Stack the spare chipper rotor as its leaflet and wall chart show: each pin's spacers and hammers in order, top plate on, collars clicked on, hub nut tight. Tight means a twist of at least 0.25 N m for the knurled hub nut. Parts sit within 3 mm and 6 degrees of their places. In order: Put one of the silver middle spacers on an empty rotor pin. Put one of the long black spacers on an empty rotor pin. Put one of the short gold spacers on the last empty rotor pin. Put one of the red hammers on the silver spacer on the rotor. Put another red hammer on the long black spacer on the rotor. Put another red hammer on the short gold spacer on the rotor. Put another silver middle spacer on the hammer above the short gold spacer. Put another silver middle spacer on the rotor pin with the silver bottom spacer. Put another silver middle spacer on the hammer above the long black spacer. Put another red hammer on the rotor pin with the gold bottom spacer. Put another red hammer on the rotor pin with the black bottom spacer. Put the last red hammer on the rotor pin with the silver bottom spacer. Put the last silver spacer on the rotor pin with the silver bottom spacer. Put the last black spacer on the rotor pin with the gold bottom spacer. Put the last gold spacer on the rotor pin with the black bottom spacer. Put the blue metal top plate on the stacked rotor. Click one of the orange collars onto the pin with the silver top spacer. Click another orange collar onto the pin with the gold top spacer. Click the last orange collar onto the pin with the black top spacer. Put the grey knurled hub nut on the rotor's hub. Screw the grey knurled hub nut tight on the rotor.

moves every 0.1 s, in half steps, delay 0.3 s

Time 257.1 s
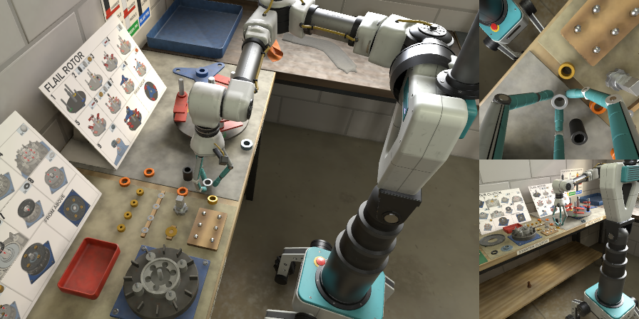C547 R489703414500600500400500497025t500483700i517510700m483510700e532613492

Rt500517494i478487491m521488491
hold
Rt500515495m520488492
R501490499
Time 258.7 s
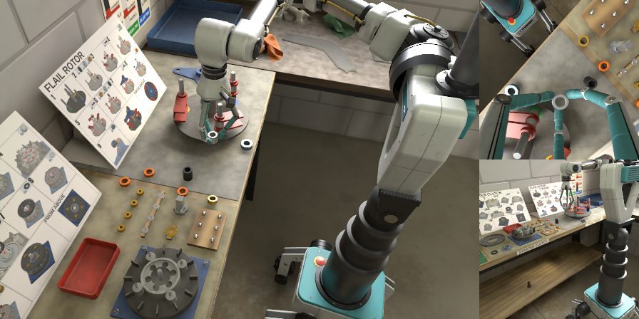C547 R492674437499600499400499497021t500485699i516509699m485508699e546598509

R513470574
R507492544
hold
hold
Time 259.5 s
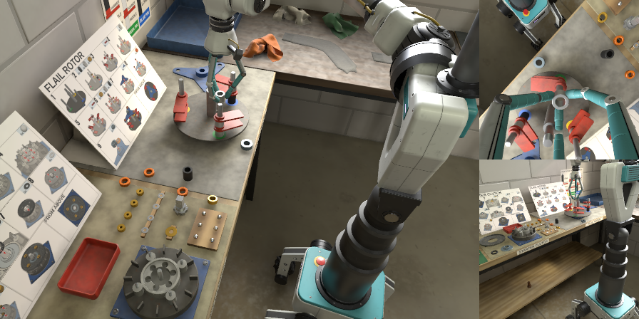C547 R495661460501600499400501497021t500485699i516509699m485508699e563592521

R504516499498500504500
R504528499497500505500
R503532500i477489491m520489493
R501538499
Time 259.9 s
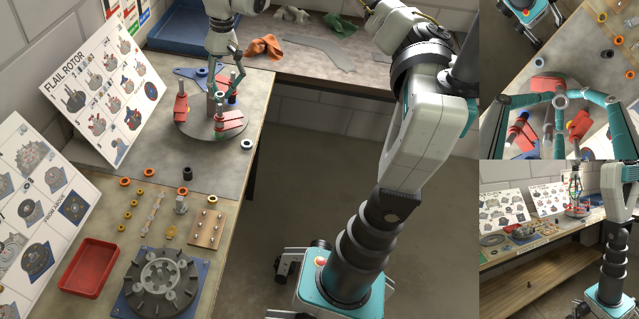C547 R495661460500600499400500497021t500485699i517509699m486509699e563592521

R501546499
R502550496
R500542497
R502530496
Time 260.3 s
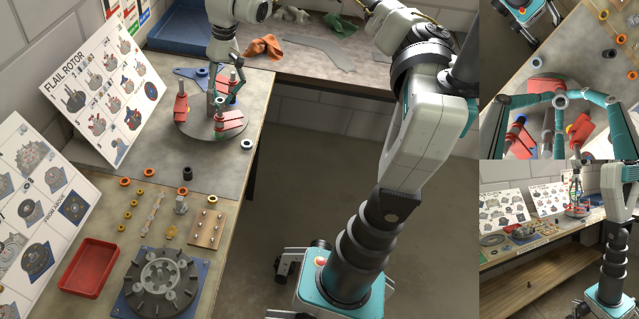C547 R495667460498600498400498496021t500485699i516509699m485509699e564596523

Re501506501
hold
hold
hold
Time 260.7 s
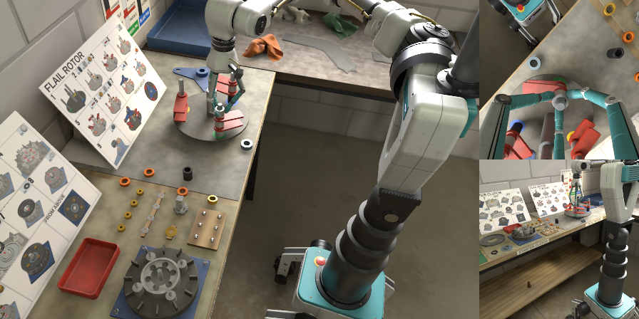C547 R495675460498600498400498497021t500485699i516509699m485509699e564600524

Rt500510497i483491494m516493495
R500498497t500504499i494497498m505498498
Rt500499500i501500500m499500500
R500494497t500499500i501501500m499500500
R500478497t500498500i501501500m499501500
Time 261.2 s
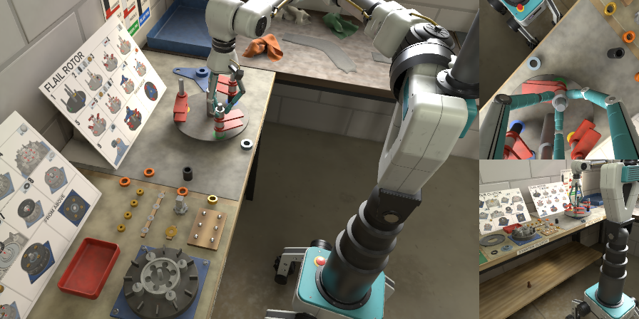C547 R495675460498600498400498497021t500485699i516509699m485509699e564599524

R498458491t500498500i502501500m499501500
R483452466t500494500i504502500m496503500
R469462439t500490500i506504500m493504500e448478460
R454500412501500499500i505503500e423492440
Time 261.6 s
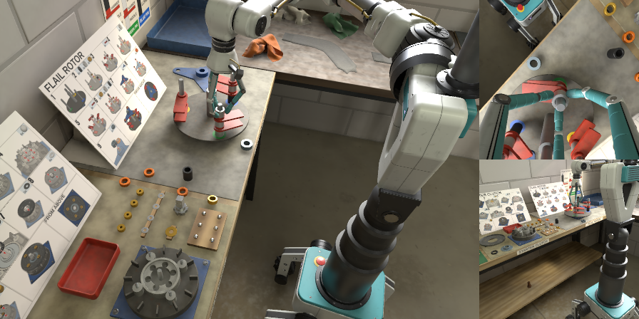C547 R495674460498600498400498497026t500483699i518511700m483510699e564599524

R445536399503500497500e413506430
R442562393
R442574391
R442578393
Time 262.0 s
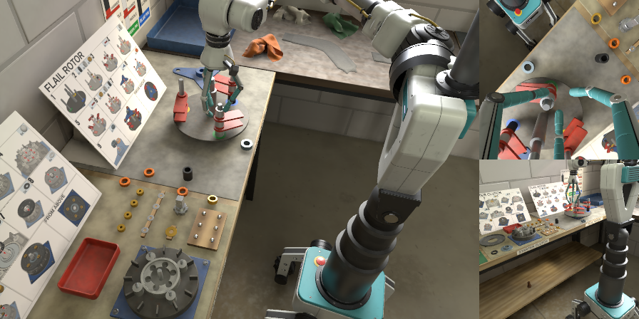C547 R491668452498600498400498497042t500473699i524514700m476514700e556596518

R446574401501500501500
R458564417
R470550436501500501500e460528447
R482530465e478514469
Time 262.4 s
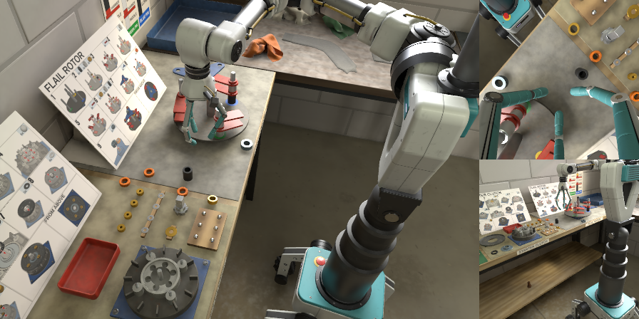C547 R480680434500600499400500497044t500472699i525515700m476514700e541600503

R494514484
hold
hold
hold
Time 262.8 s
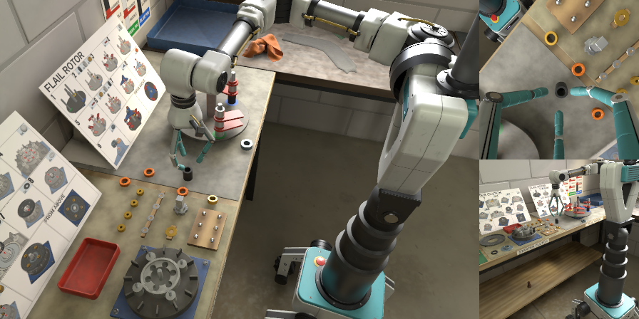C547 R474690422500600500400500497044t500472699i525515700m476514700e532606492

R500498497
R500508497
R500528497
R501548499
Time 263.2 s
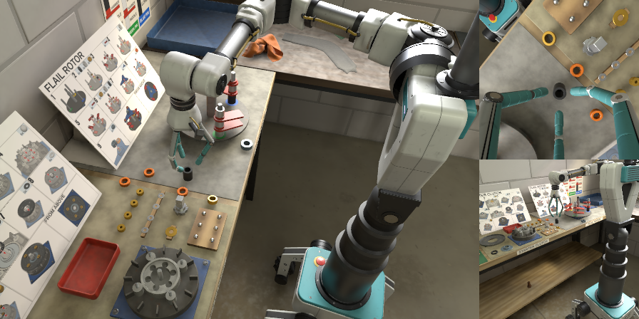C547 R474690422500600500400500497044t500472699i525515700m476514700e532606492

R501556499
R501546499
R501526499500500500500
hold
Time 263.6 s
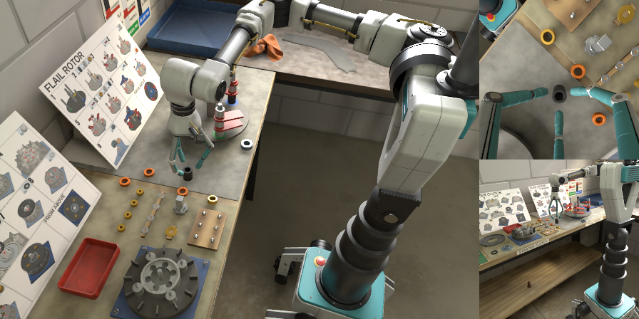C547 R474696422500600500400500497044t500472699i525515700m476514700e532608492

R500500497
hold
hold
Rt500504501i495497500m504498500
hold
